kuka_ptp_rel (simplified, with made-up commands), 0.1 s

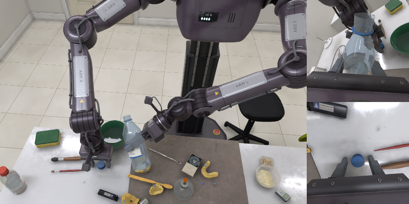R joints 65 51 -100 66 -57 -2 -78, 492 -400 15, 0 0 -100, 4 -100 0, 53. L joints 72 0 -115 79 3 -24 -141, 494 -270 180, 45 -76 -47, -75 -4 -67, 57. Torso joints 803. Camera 939 -147 913, -66 -6 -75, -10 100 0

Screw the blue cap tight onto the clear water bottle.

R: PTP_REL {A1 -0.03, A2 -0.09, A3 -0.01, A4 -0.17, A5 -0.01, A6 0.09, A7 -0.07}
R: GRIP(46.1)
L: GRIP(52.3)
